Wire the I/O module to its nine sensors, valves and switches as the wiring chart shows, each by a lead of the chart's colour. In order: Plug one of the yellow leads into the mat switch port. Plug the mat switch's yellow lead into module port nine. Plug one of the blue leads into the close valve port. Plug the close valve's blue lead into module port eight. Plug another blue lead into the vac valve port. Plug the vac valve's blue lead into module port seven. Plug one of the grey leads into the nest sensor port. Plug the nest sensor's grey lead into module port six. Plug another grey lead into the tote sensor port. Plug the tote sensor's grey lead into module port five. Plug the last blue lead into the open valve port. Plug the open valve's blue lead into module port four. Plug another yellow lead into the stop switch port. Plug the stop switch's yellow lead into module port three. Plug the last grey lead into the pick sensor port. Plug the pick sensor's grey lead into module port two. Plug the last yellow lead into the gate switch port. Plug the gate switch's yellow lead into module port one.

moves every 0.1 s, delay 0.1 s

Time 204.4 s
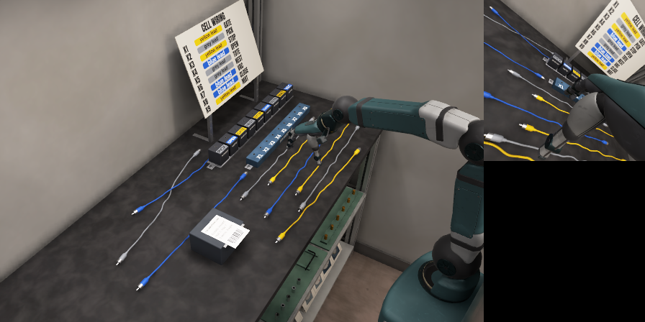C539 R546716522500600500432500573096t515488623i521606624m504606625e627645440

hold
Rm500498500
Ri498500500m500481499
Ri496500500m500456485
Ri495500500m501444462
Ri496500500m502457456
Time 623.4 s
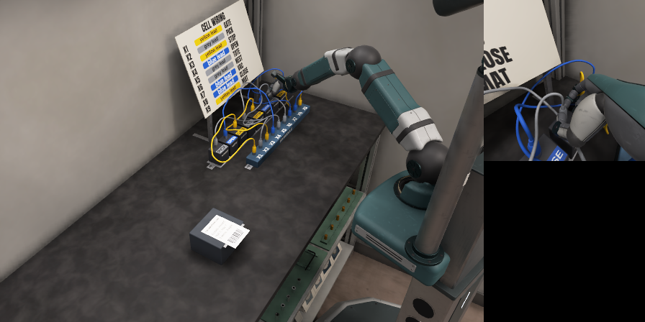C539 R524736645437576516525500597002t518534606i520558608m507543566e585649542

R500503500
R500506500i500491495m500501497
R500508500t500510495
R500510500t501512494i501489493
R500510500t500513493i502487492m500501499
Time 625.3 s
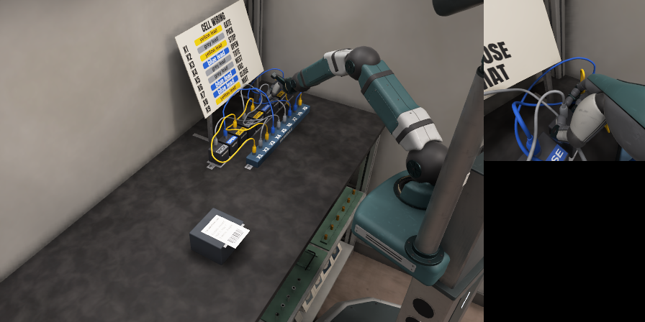C539 R524738645437576516525500597012t517528607i518566607m507544574e585650543

hold
R500498500
R502495499i499500500
R507489498500501500500
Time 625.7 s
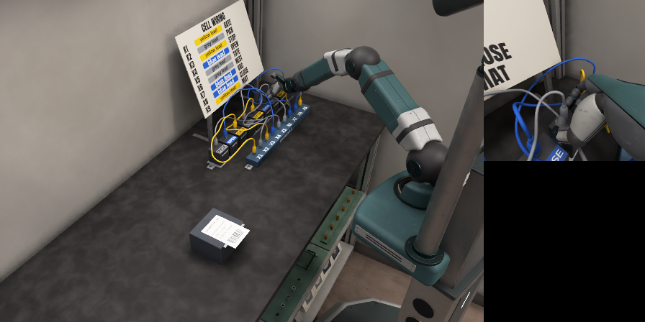C539 R524737645437576516525500597012t518528606i517566608m507543575e585649543

R512486497i500499500
R513484496500502500500
R513485496
R513485496500502500500
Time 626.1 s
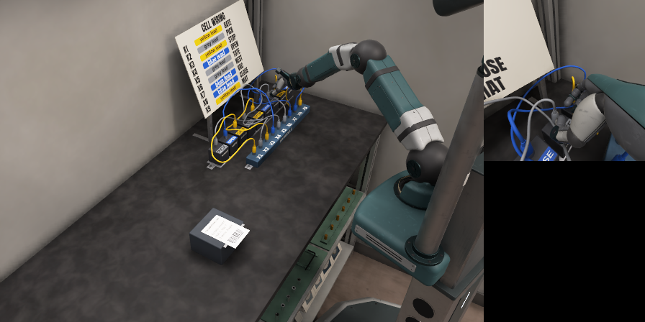C539 R529731643437575518527500596011t518528606i517565608m507543575e588643540

R510488497
R505493499
hold
hold
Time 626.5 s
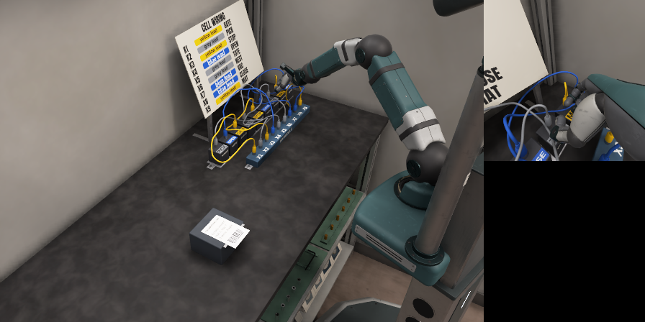C539 R532727643437575519528500596011t518528606i517565608m507543575e590640539

hold
R511488497500501500500t499491501i499510500
R522475493500503500500
R527468487499503500500t499492501
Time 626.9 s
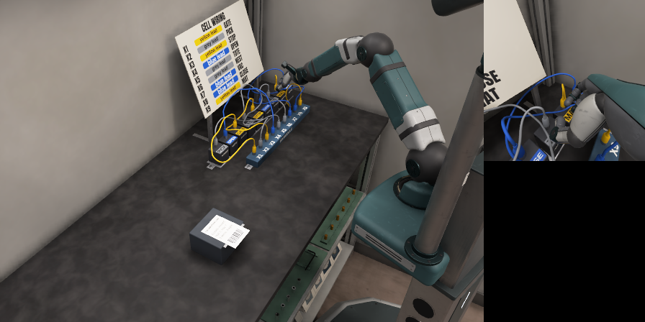C539 R537722642437575520530500595021t517522607i517572608m507543575e592635536

R526470481498503499500t499497499
R521476469496501498500
R515482456493499497500
R510487446492498496500
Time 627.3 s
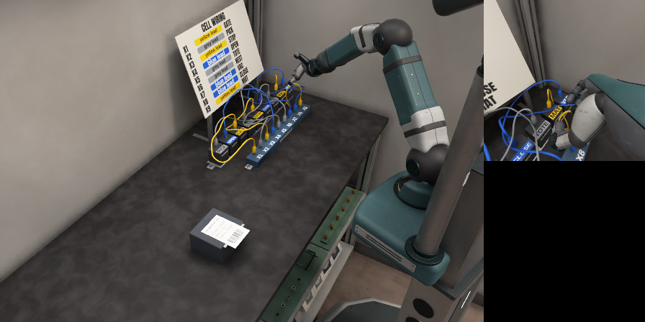C539 R546712629439578517532504595025t516519606i516575608m507543575e598621525

R506492443491497496500
R504494441490496496500
R503494441490496496500
R503494441490496496500
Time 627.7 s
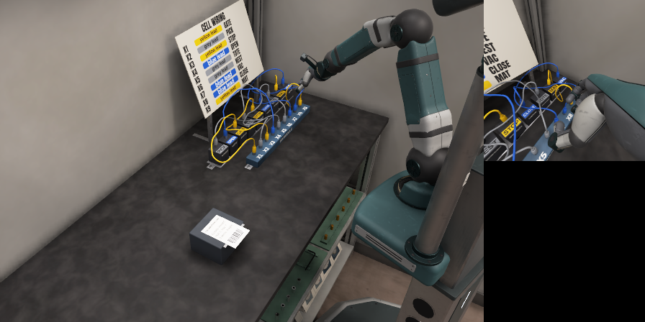C539 R549709607443582507529513595025t516519606i516575608m507543575e602612513

R503494441490495495500
R503494441491495495500
R502494445491495496500
R501497464494496497500
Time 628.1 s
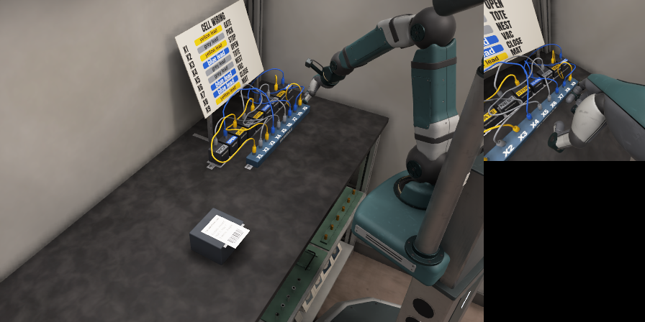C539 R552706579448585491524524594025t516519606i516575608m507543575e609604493

hold
R497501498
hold
hold
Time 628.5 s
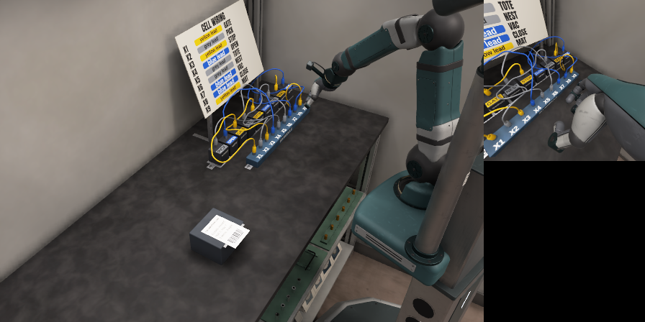C539 R552706576450586489523526594025t516519606i516575608m507543575e610603491

hold
hold
R499500500
hold
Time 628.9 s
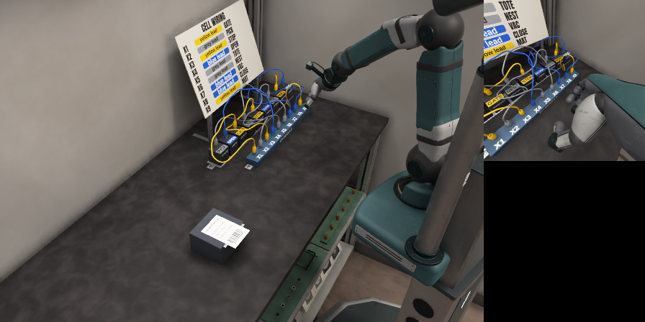C539 R552706576450586488523526594025t516519606i516575608m507543575e609603491

hold
hold
hold
hold
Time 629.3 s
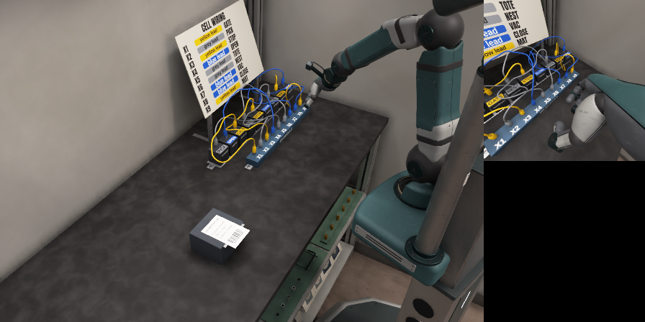C539 R551706575450586488522526594025t516519606i516575608m507543575e609603491

done
